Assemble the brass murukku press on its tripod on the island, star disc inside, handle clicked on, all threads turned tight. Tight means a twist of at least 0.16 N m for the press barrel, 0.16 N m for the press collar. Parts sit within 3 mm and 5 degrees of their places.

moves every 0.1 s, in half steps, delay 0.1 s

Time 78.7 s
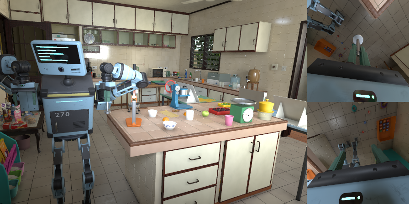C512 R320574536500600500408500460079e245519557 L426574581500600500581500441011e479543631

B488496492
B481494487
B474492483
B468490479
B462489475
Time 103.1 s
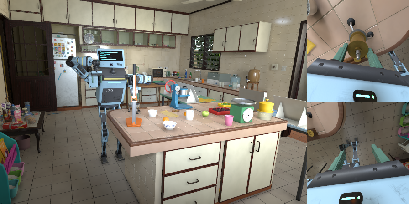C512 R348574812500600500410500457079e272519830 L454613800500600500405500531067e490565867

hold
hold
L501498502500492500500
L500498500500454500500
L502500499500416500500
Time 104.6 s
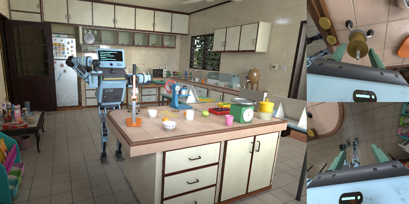C512 R348574812500600500410500457079e272519830 L454613800500600500523500403069e489561868

L500500500499392498500
L500498500500394500500
L500500500498394501500
L502500499497394500500
L503500500500394500500e497484502
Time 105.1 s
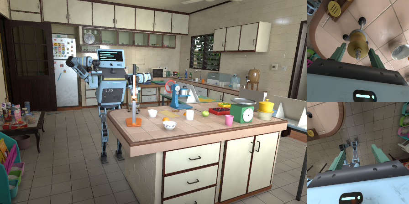C512 R348574812500600500410500457079e272519830 L454613799500600500594500466069e489558868

L500498500500392500500
L498500501500392500500
L498500501500394500500
L500500500500394500500
L500500500499394498500
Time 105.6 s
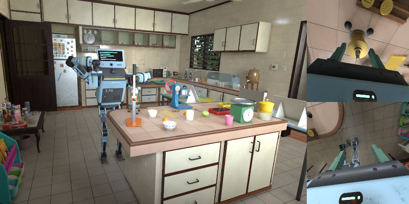C512 R348574812500600500410500457079e272519830 L454613800500600500585500552069e488555869

L500500500499394498500e493480500
L500498500500394500500
L500498500500392500500
L500500500500392500500
L500498500500394500500
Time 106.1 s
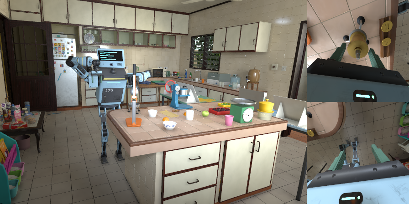C512 R348574812500600500410500457079e272519830 L454613800500600500492500600069e486550869

L502500499500402500500e494482505
L500500500500438500500
L500500500499476498500
hold
L500500500500500500492
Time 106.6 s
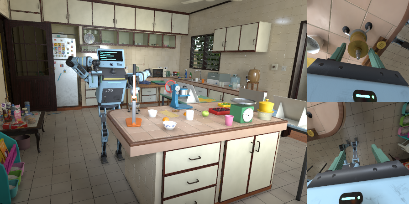C512 R348574812500600500410500457079e272519830 L454613800501600500447500585069e485548869

hold
L500500500500502500492
hold
hold
hold
L502500499500506500492
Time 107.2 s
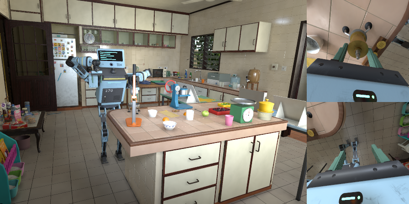C512 R348574812500600500410500457079e272519830 L454613800500600500447500585059e485548869

L502500499500544500500
L502500499500584500500
L500500500500604500500
L500500500501608502500
L500500500501608502500e504512499
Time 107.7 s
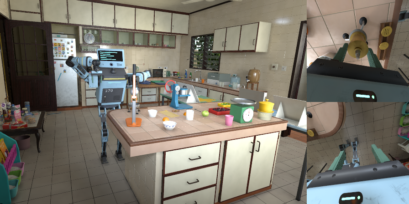C512 R348574812500600500410500457079e272519830 L454613800500600500516500599059e487552869

L500500500500608500500
L500500500502606499500
L500500500502606499500
L500500500502608499500
L500500500502608499500
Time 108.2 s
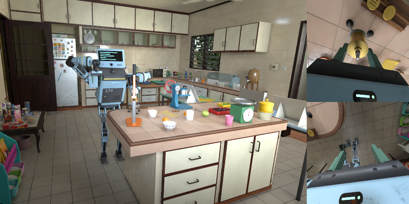C512 R348574812500600500410500457079e272519830 L454613800500600500592500539059e488556869

L500500500502608499500e502508499
L500500500500606500500
L500500500500606500500
L500500500500608500500
L500500500500608500500e502508499
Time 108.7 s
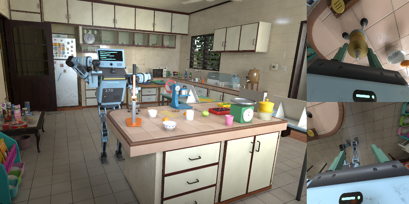C512 R348574812500600500410500457079e272519830 L454613800500600500588500453059e489558868

L500500500500608500500
L500500500500606500500
L500500500500608500500
L500500500500608500500
L500500500502606499500e499504498
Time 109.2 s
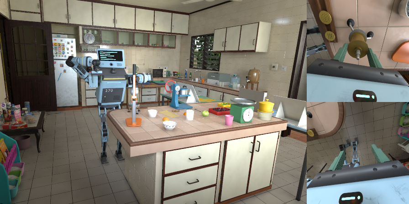C512 R348574812500600500410500457079e272519830 L454613800500600500497500400059e490562868

L500500500502606499500
L500500500502608499500
L500500500503608500500
L500500500502608499500e498504497
L500500500502608499500
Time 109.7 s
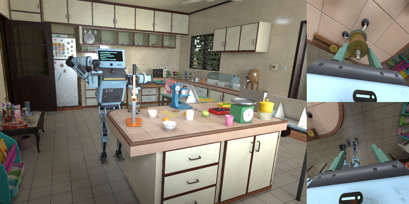C512 R348574812500600500410500457079e272519830 L454613800500600500420500440059e490564868

L500500500502608499500
L500500500502606499500
L500500500500600500500e500500500
L499500498500564500500
hold
